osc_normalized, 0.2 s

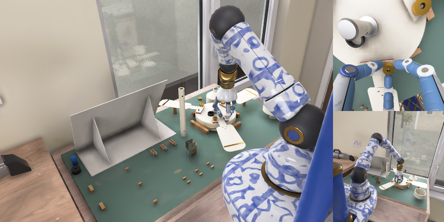R 479 -189 101, 0 0 -100, -91 -41 0, 26, tips 0 -21 146, 18 10 146, -18 11 146. Base. Camera -174 554 733, 72 -47 -52, -58 -81 -8

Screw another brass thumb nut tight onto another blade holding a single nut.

[0.001, 0.000, -0.002, -0.002, 0.001, 0.619, 0.63, 0.000, 0.000, 0.000, 0.000, 0.000, 0.000, 0.000, 0.000, 0.000, 0.000, 0.000, 0.000]
